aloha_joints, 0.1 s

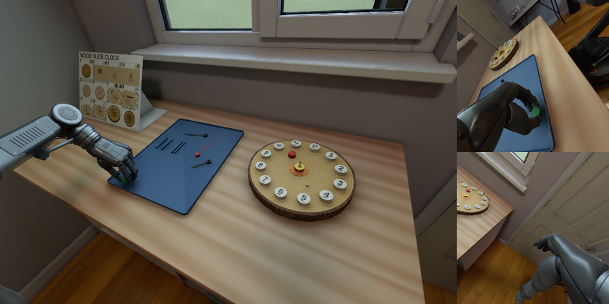R joints 168 81 -89 115 -72 115 -142, 299 -378 362, 1 0 -100, 100 0 1, 96, tips 15 -12 123, 21 106 124, 4 106 125, -13 107 122, -28 104 102. L joints 102 89 -96 70 129 -88 -97, 380 567 24, 0 0 -100, -26 96 0, 15, tips 16 -31 124, 24 -62 126, 6 -61 125, -10 -40 60, -21 -40 54. Torso joints 161. Base. Head 29 30. Camera 171 44 468, 64 41 -65, 47 -88 -9
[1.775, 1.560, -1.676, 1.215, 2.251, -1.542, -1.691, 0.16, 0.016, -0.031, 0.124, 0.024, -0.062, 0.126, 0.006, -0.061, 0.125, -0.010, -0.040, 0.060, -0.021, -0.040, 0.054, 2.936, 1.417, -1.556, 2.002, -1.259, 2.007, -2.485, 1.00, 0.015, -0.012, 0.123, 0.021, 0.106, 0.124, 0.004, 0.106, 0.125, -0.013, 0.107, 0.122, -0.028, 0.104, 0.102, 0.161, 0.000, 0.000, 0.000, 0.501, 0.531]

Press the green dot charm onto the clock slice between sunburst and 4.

[1.805, 1.567, -1.634, 1.247, 2.226, -1.577, -1.628, 0.01, 0.017, -0.045, 0.120, 0.023, -0.054, 0.124, 0.006, -0.053, 0.122, -0.010, -0.040, 0.059, -0.021, -0.040, 0.053, 2.936, 1.418, -1.556, 2.002, -1.259, 2.007, -2.485, 1.00, 0.015, -0.012, 0.123, 0.021, 0.106, 0.124, 0.004, 0.106, 0.125, -0.013, 0.107, 0.122, -0.028, 0.104, 0.102, 0.161, 0.000, 0.000, 0.000, 0.499, 0.531]
